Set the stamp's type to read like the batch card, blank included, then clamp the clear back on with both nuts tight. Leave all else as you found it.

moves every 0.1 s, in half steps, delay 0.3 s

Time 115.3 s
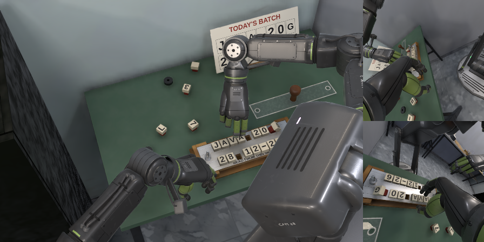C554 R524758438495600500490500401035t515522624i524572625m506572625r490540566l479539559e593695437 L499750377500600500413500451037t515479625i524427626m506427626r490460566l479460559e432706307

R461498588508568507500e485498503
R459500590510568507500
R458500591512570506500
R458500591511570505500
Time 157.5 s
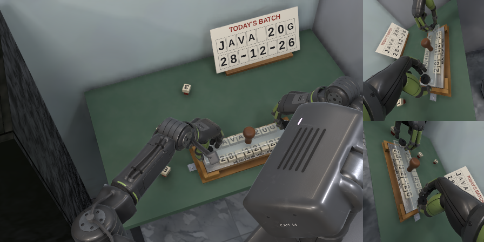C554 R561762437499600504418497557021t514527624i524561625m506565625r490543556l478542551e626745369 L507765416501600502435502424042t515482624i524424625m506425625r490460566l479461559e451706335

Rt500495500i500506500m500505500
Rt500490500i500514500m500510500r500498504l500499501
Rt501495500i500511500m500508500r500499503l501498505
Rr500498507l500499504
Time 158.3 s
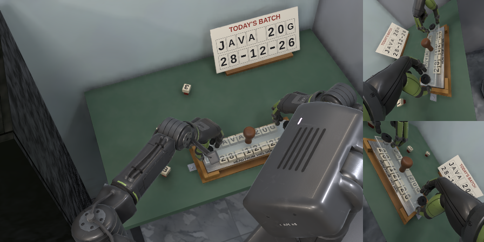C554 R561762437500600504424497565042t515518624i524575626m506576625r490541560l479540555e625746369 L507765417501600502435502424042t515482624i524424625m506425625r490460566l479461559e451706335

Rr500500502
Rl500500502
Rr500499501
Rl501500501
hold
R497498500t500498500i500502500m500502500l501499501 L502498499498498501500t500502500i500498500m500498500
R490500507496498501500 L506500508498484501500
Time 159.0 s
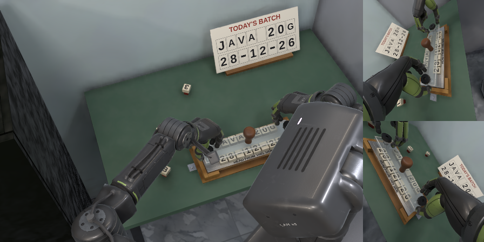C554 R561762437500600504424497565042t515518624i524575626m506576625r490540566l479540559e625746369 L507765417501600502435502424042t515482624i524424625m506425625r490460566l479461559e451706335

R483502510492494499500 L509500518498472501500e519504516
R475502503494492499500 L500500527498474501500e524516512
R470500493497492500500 L493498530500482500500
R468498496500492500500 L497498530500486500500
R470498510501492502500t500504500 L510498530502486499500t500494500
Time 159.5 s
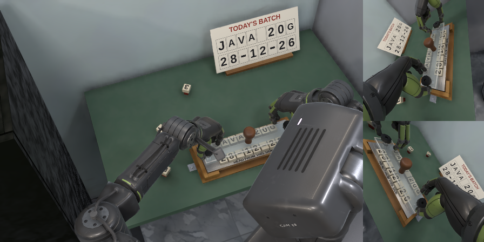C554 R559763438500600501423499564046t515516624i524577626m506577625r490540566l479539560e624746373 L508765419500600500443500418046t515484624i524423625m506423625r490460566l479461559e453706336

R482498523501492502500t500505500 L524496522502486499500t502493500
R496498528500492500500 L535496507502488499500t504492500
R512496526500492500500t496504500 L535498490500488500500t506494500
R524498519500492500500t493500500 L529498476500486500500t509497500
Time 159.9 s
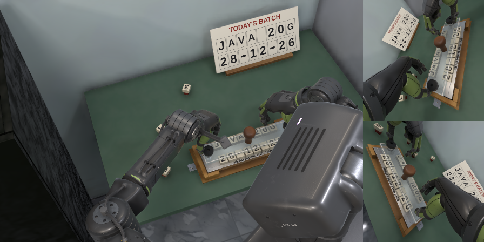C554 R552763439500600500419500559049t516514624i524577626m506578625r490540566l479539560e622746378 L507765426500600500454499411051t512489624i524423625m506423625r490460566l479461559e458707340

R534498505502492499500t492496500 L514500465500486500500t509503501
R533500488500492500500t494492500e514498482 L493502460500486500500t505507501
R525500474500490500500t497489501 L475500466500486500500t502508501
R516500464500492500500t501488501 L465500479500486500500t499509501
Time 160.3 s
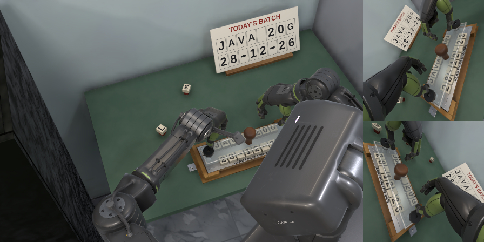C554 R554763445500600500416500554037t516525624i524577626m506578625r490540566l479539560e623743382 L514765425500600500464500407037t516475623i524423625m506423625r490460566l479461559e459708340

R499498461500492500500t504490501 L462498496500486500500t497507501
R484498465500492500500t506495501 L463498510500486500500t494505500
R475498479499492498500t507499501 L472498523500486500500t493501500
R470500493499492498500t506503500 L485498531500486500500t493498500
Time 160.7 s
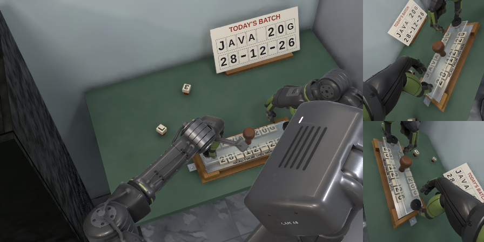C554 R559763441500600500413500549046t508516624i524577626m506578625r490540566l479539560e626743378 L510765420500600500473500404044t522482624i524423625m506423625r490460566l479461559e455709337

R470500507500492500500t504505500 L505498531500488500500t495495500
R479498518500492500500t502505500 L521498525501488502500t498494500
R493496525500492500500t500505500 L530498510501486502500t502493500
R506496525501492502500t497505500 L535498497502486499500t506493500
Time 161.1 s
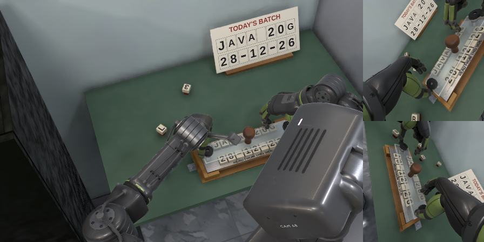C554 R553763437500600500409500542051t517511625i524577626m506578625r490540566l479539560e624744381 L504765425500600500486500401052t513490625i524423625m506423625r490460566l479461559e457709339

R519498523501492502500t492503500 L533498481502486499500t510496500e509502506
R532498514500492500500t490498500 L526500468500486500500t512502501
R536500496500492500500t490493500 L510502460498486501500t511510502
R533500478500494500500t493488500 L489504458498486501500t506515502
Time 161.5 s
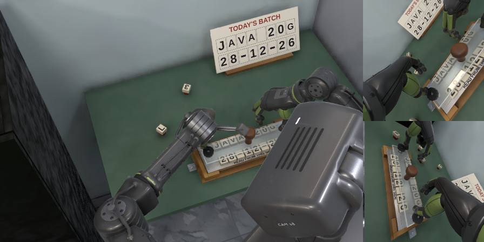C554 R551763441500600500407500538043t524519624i524577626m506578625r490540566l479539560e623743385 L507765428500600500494500400041t506479623i524423625m506423625r490460566l479461559e461710341

R520500466t499486501 L469502468500486500500t500515501
R504498462t503489501 L461500481500486500500t497511500
R489498468t505494501 L460498500500486500500t495507500
R478498477t506499501 L467498516500486500500t494502500
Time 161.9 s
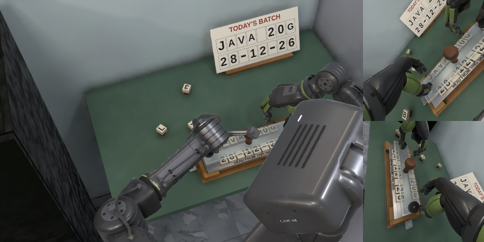C554 R558763441499600500406499533043t508519623i524577626m506578625r490540566l479539560e627741381 L509765421499600500506500400043t522481624i524423625m506423625r490460566l479461559e458711338

R473498490t505502500 L482498526500486500500t494498500
R471500504t503505500 L497498530500488500500t496495500
R477498517t501505500e482506526 L513498525500488500500t499493500
R486498525t500506500e483504525 L526498518502486499500t502491500
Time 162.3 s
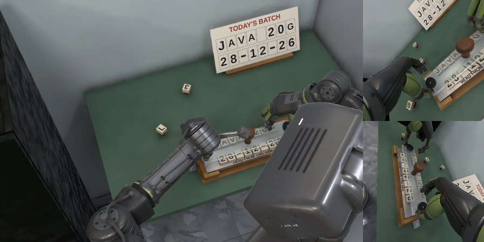C554 R555763435500600500406500533053t514509625i524577626m506578625r490540566l479539560e626742380 L502765422500600500517500401054t516492624i524423625m506423625r490460566l479461559e458711338

R501498529t497506500 L535498504502486499500t506492501
R517498530t494505499 L539498489502486499500t511494501
R531498519502498499500t492500500 L534498472500486500500t512501502
R537498503502496499500t491494500 L522502462500486500500t511509502
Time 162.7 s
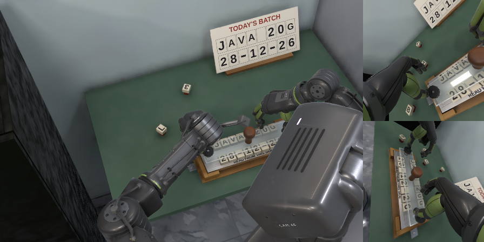C554 R550763438500600499406500533049t521514625i524577626m506578625r490540566l479539560e623743384 L502765427499600500526500403049t505487623i524423625m506423625r490460566l479461559e463711342

R534498482500488500500t495491501 L501504457500486500500t506515502e487506489
R521498465500480500500t499489501 L479502461500486500500t500516501
R505498456500476500500t502490501 L464498474500486500500t497512500
R498498460499476498500t505499501i500496500m500496500 L460498490500486500500t495507500
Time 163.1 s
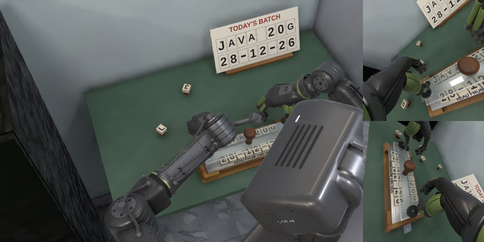C554 R555763444500600500405500532037t513525623i524577626m506578625r490540566l479539560e625741385 L508765425500600500535500406034t520472623i524423625m506423625r490460566l479461559e465713343

R513496481499476498500t506513499i499495499m500496499r500500499l500500499 L466498508500486500500t494502500
R531494502498476501500t506529495i499489498m500490497r500500497l500500498 L475498521500486500500t494497500
R525494507498486501500t506540488i498483496m499485495l500500497 L493498528500488500500t495495500
Rt504529490i499487497m500488496r500500497l501500497 L506498528500488500500t498492500
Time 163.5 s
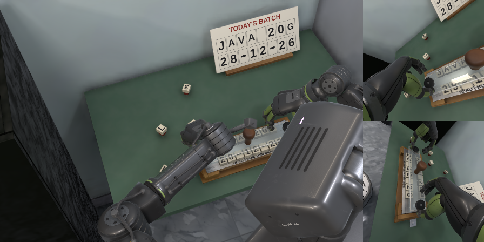C554 R558763435500600501401500514047t511513624i524575626m506576625r490540566l479539560e629739382 L501765419500600500547500411054t520492624i524423625m506423625r490460566l479461559e461713339

Rt499488502i501508502m500505503r500500502l500500502 L521496522500488500500t503491500
R497496500t498484502i501511502m501507503r500500502l500500502 L531496512502486499500t509491501
Rt498484502i501511502m501508503 L538498497502486499500t512495501
Rt499494501i500503500m500502500r500500501l500500501 L540498480502486499500t515502502
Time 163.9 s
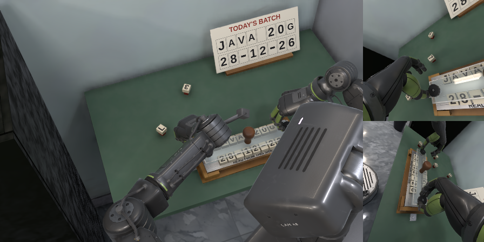C554 R562762437500600500400500505019t517532622i523564624m506568623r490540563l479539557e630737383 L499765425499600499555500417051t505489624i524423625m506423625r490460566l479461559e466713343

Rt500501500i500499500 L528500467500486500500t510508502e508504501
Rt501504500 L511500457500486500500t505514502
Rm500499500 L488500459500486500500t498514501
Rt500502500 L472500469500486500500t496510500
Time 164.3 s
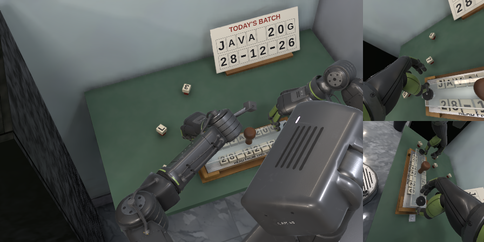C554 R562762437500600500400500505043t515517625i524574625m507574626r490540565l479539559e630737383 L505765425500600500564500423033t520471623i524423625m506423625r490460566l479461559e471713345

L465500486500486500500t494506500
L466498498500486500500t493501500
L476498488500486500500t494497500
L493498473500488500500t496495500
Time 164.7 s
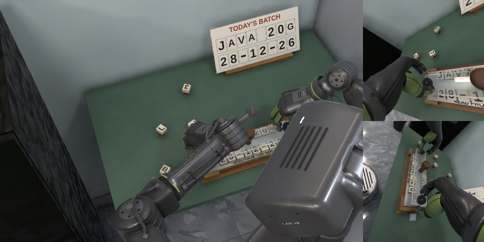C554 R562762437500600500400500506038t515520625i524573626m506573625r490540566l479539560e630737383 L503765418500600500571500429050t522488625i524423625m506423625r490460566l479461559e468715343

L518498474500488500500t499495500
L537496486500486500500t500495500i500504500m500504500
L544494502500486500500t501495500
L539492513500488500500t500495500
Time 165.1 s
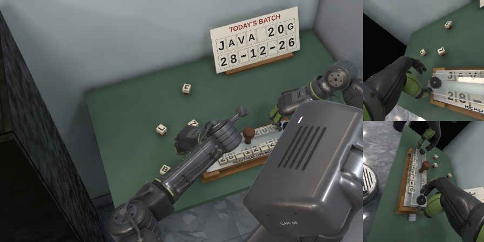C554 R562762437500600500400500506038t515520625i524573626m506573625r490540566l479539560e630737383 L498765414500600500578500438050t514488625i524423625m506423625r490460566l479461559e466717341

R499498498 L523494511500492500500
Lt501488498i499505499m500506498r500500498l500500499
L499498498500500500500t500496499i500502500m500502499r499500500l501500500
Lt500501500i500499500m500499500l500500501
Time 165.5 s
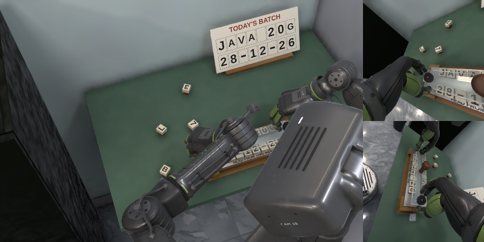C554 R562762437500600500400500506038t515520625i524573626m506573625r490540566l479539560e630737383 L506764415500600500584500445041t515482625i524426625m506427625r490460566l479461559e474717345

L500498497r500500501
hold
hold
hold
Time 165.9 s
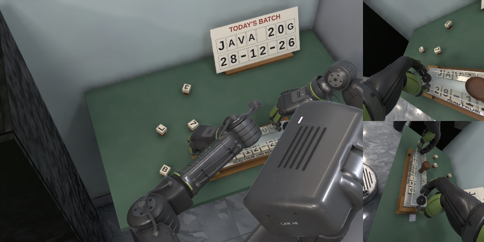C554 R562762437500600500400500506038t515520625i524573626m506573625r490540566l479539560e630737383 L507764416500600500584500446033t515476624i524428625m506429624r490460565l479461559e475717346

R486500501500516500500t500496500i500504500m500504500 L489500508t500504500i500496500m500495500e499490506
R472502503502532499500 L477502517
R475500496503536500500 L476500508
R481498487501532502500 L480498493
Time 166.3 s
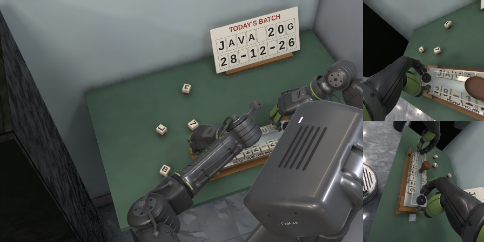C554 R561763437500600500401500510039t515520625i524574626m506574625r490540566l479539560e630738383 L506764417500600500584500446039t515480624i524426625m506426625r490460566l478461560e475716346

R477498485500520500500 L477496489
R470498490 L472498493
R471498504t501504500 L474498505t500496500
R476498518 L476498508
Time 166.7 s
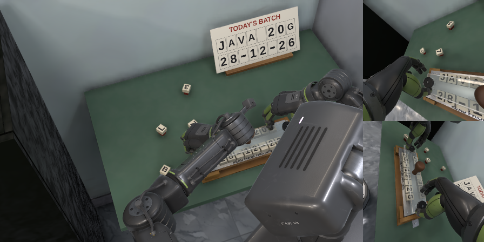C554 R557763436500600500405500531048t514514625i524577626m506577625r490540566l479539560e628741380 L502765417500600500584500446049t515486624i524423625m506422625r490460566l478461560e473716345

R487500527t499505499 L482498496t502494499
R498498531 L493498480t503493499
R513498528t494502499e494500509 L518498477t501498500
R526498518t493498500e502498499 L541500485t500497500i500504500m500504500
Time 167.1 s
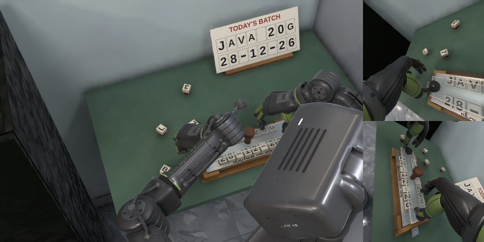C554 R551763437500600500405500532047t519515625i524577626m506577625r490540566l479539560e625742383 L497765417500600500584500446048t513486624i524423625m506422625r490460566l478461560e470715344

R532500504500490500500t493494501 L553500501t501492500r500500499l501500499
R535500487500480500500t494490501 L548500514t500497500r500500501l501500500
R529500471500474500500t498487502 L528498511t500497500i500504500m500504500
R520500463499474498500t504494502i500496500m500496500 Lt501503500i500504500m500504500r500500501
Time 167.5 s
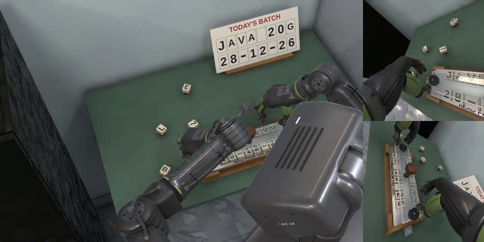C554 R553763443500600500405500532036t516526623i524577626m506577625r490540566l479539560e624741386 L502765414500600500584500446041t515480624i524425625m506424625r490460566l478461560e470717343

R520498466499474498500t508506500i500497499m500497499 Lt501490498i499505499m500505499r500500499l500500499
R525494479500476500500t508519497i500493499m500494498r500501498l500501498 Lt502475493i499511497m500510496r500500497l500500497
R520496490500486500500t506527494i499491498m500491497r500500497l501500497 L499498498t500496500i500502500m500502500r500500499l500500499
Rt503520495m500493498l501501497 Lt500494499i500503500m500504500r500499498l500500498
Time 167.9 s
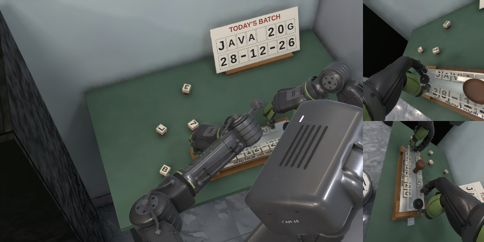C554 R560763438500600500401500512041t511518624i524574625m506574625r490540566l479539560e629739383 L507765417500600500584500446031t515476624i523430625m506430625r490460566l479461560e476717346

Rt500489502i500503501m500503502r500500502l500500502 Lt500496499m500503500r500500497l500500498
Rt500485503i501506502m500504503r500500502l500500502 Lt500497500i500503500
Rt500484502i501506501m500505502 Lt499500500i500501500m500502500r500500497l500500498
Rt500495500i500502500m500502500r500500501l500500501 Lt499501500i500500501l500499498
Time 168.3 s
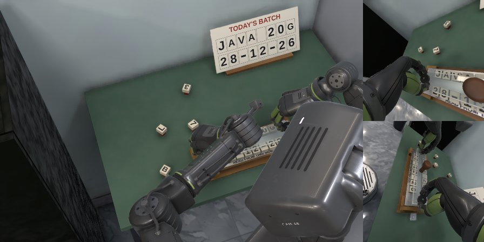C554 R563763437500600501400500505022t515532622i523568624m506570623r491540563l479539557e630737382 L507765417500600500584500446022t516470623i523434624m506432624r490459564l479460558e476717346

R497498500500502500500t500497500i500504500m500504500 Lt500497499i500501500m500502500r499499499
R485498503500516500500t500499500m500503500 Lt501487497i499505499m500506498
R472498506500530500500t500499500 L498498497t501483495i499508497m500508497r500499498l500500499
R472498496500536500500 L498498497500502500500t502479493i499510497m500510496l500499498
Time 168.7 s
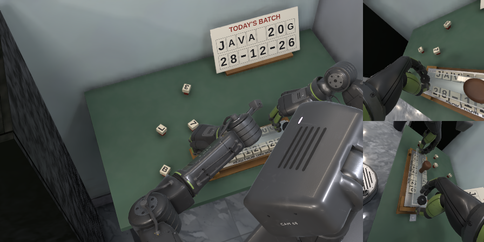C554 R562763437500600500400500506042t515517625i524574625m506574625r490540565l479539559e630738383 L507765417500600500584500446024t516472624i524434625m506433625r490460560l479460555e476717346

R479498485502534499500 Lt502476491i499512496m500512495r500499497
R475498483501520502500t501504500 L498498497500502500500t502474490m499513495l500499498
R470496493501508502500t501505500 L498498497500504500500t502473489i498513496m499515494r500499498
R470498507t500506500 L499498498500514500500
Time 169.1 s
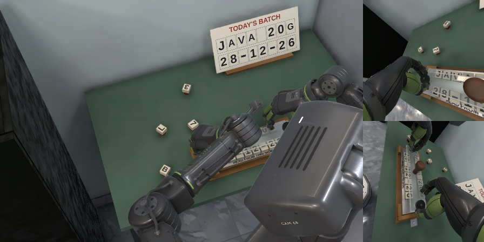C554 R557763437500600500404500527050t514512625i524577626m506577626r490540566l479539560e628740382 L507765417500600500584500445020t516470623i524436625m506434624r490459559l478459553e476717346

R476498518t499506499 L499498498500526500500t502469487i497516495m500517494r500499499e476490495
R489498525 L499498498500548500500t502465484i497518494m500518492
R503498530t496504499 L498498497500570500500t503462481i497519493m499520491
R517498527t494500500 L498498497500580500500e435484469
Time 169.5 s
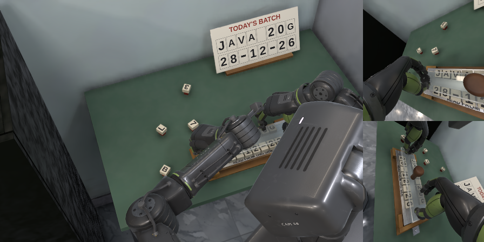C554 R551763437500600500406500533046t519516625i524577626m506577626r490540566l479539560e625742383 L507765417500600500577500437019t517470623i524436625m506435624r490457556l478458552e473716345

R529498519t494496500 L498498497500580500500
R534498502t494493501 L498498497500576500500t501462481l500500499
R534498485t496489501 L496496495500574500500e452474476
R523500471t500487502 L496496495500574500500t500464482i498518493m502517492
